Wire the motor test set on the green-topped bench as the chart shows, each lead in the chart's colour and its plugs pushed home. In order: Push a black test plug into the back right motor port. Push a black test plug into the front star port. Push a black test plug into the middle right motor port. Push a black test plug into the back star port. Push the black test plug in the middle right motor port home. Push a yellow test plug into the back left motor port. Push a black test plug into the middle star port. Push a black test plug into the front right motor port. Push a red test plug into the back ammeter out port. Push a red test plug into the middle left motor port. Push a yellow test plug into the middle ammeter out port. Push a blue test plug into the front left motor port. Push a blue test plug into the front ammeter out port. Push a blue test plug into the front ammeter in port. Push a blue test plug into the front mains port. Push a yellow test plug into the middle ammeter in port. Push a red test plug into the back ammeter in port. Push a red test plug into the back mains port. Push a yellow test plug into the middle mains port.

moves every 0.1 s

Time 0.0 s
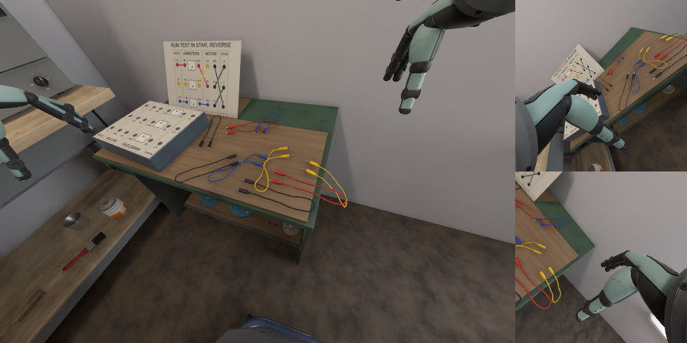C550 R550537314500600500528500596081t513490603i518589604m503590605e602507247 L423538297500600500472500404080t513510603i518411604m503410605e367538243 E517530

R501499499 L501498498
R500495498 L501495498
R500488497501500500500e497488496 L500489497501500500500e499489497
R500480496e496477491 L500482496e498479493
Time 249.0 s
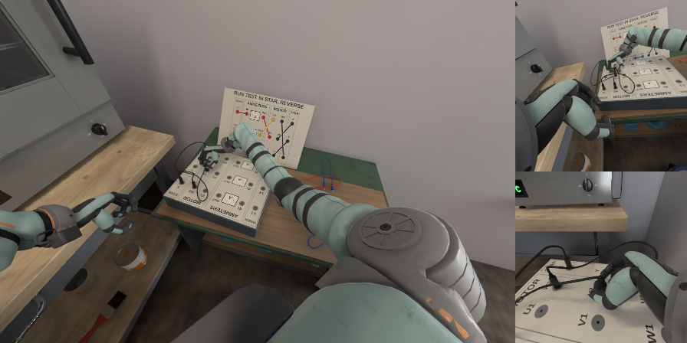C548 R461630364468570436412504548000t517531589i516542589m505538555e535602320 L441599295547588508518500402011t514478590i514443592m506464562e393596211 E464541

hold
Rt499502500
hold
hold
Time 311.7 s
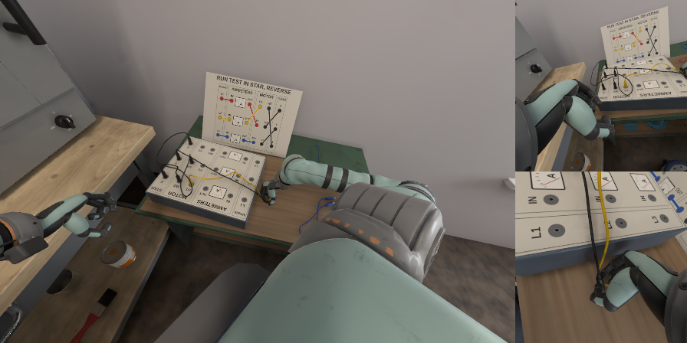C552 R526647326492585447458545579001t514528590i515547592m506536556e607586302 L437598286546588511524500403011t514478590i514443592m506464562e398594197 E454546

Rt502510496i502489494m500500498
hold
hold
Rm500501499
R500492499
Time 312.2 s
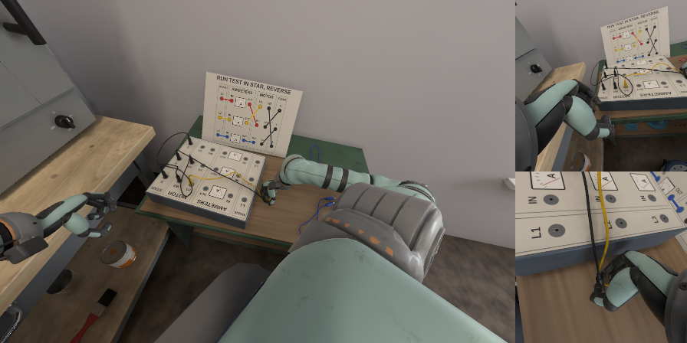C552 R526646326492585447458545579001t514528590i515547592m506537553e607586302 L437598286546588511524500403011t514478590i514443592m506464562e398594197 E454546

R500479499501500501500
R499466501501499503500e506482505
R496454503501497505500e507478506
R494446504502496507500e507475506
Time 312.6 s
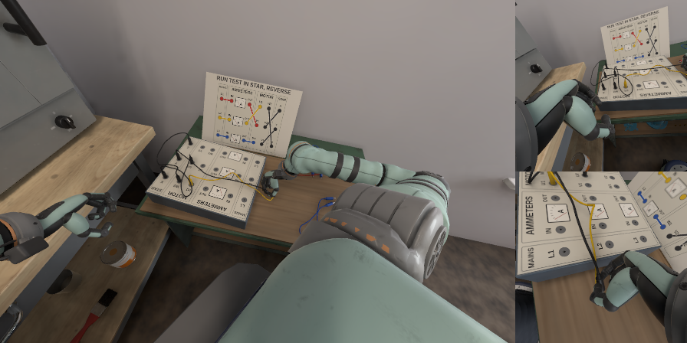C552 R525630327489585449453541578001t514528590i515547592m506537553e610578304 L437598286546588511524500403011t514478590i514443592m506464562e398595197 E454546

R493443504502496509500e506477504
R485452511501495510500
R471468521501494511500
R461482530501494512500
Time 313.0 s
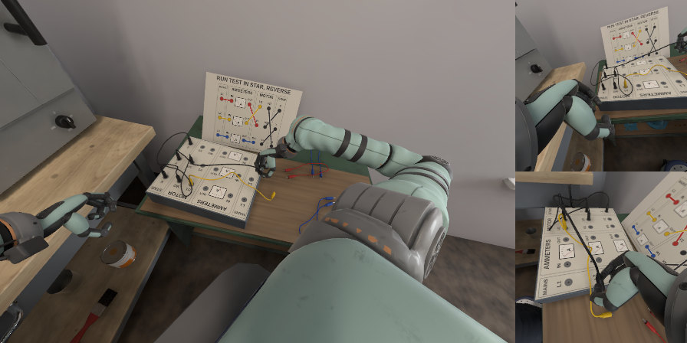C552 R515613334480584449442531575001t514528590i515547592m506537553e608572310 L437598286546588511524500403011t514478590i514443592m506464562e398594197 E454546

R456492534501494512500e469516533
R455497535501494512500e463523531
R455499535500495511500e460526528
R455499535500495511500e456528525
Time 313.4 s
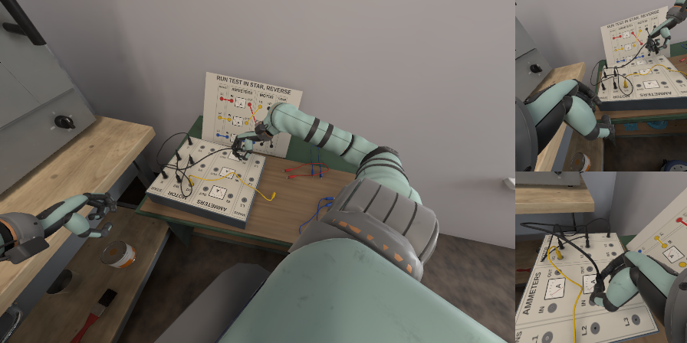C552 R495612350471580447431521569001t514528590i515547592m506537553e593580324 L437598286546588511524500403011t514478590i514443592m506464562e399594197 E454546

R454499535500494512500e452527521
R453499535500494512500e447525519
R454499534500494511500e443521517
R455501533500494511500
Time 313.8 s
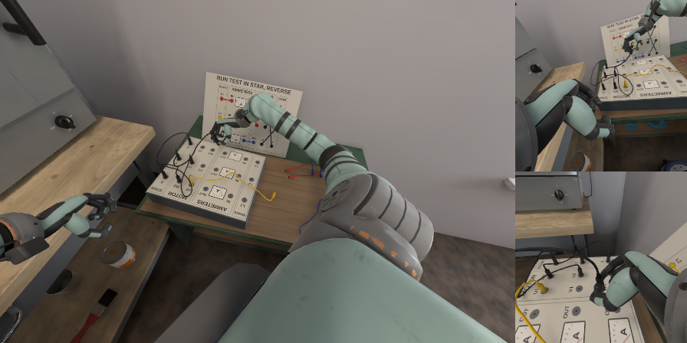C552 R474612366464573441421510561001t514528590i515547592m506537553e570590333 L437598286546588511524500403011t514478590i514443592m506464562e399594196 E454546

R457505532500494510500
R465512525500495508500
R475520516500496506500
R484523510500498504500
